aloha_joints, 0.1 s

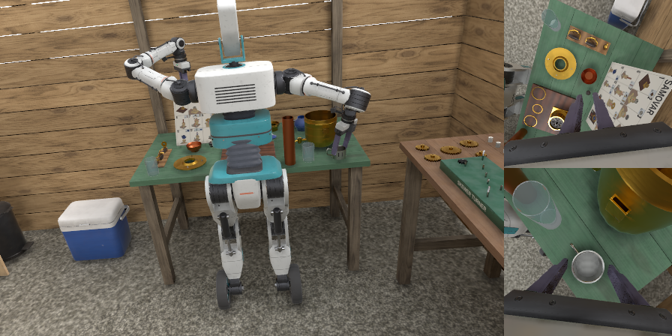R joints 104 131 -128 118 -98 62 -56, 192 -486 788, 18 19 -97, 71 -70 0, 94. L joints 118 54 -100 95 108 -101 -19, 461 299 1095, 0 0 -100, 87 49 0, 24. Torso joints 375. Base. Camera -1606 -91 1619, 89 3 -45, -1 -100 -10
[2.058, 0.936, -1.745, 1.653, 1.876, -1.764, -0.333, 0.19, 1.808, 2.283, -2.229, 2.064, -1.718, 1.085, -0.984, 0.73, 0.375, 0.000, 0.000, 0.000]

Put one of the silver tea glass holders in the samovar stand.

[2.058, 0.937, -1.745, 1.654, 1.876, -1.764, -0.333, 0.19, 1.846, 2.262, -2.314, 2.036, -1.756, 1.038, -0.971, 0.73, 0.375, 0.000, 0.000, 0.000]
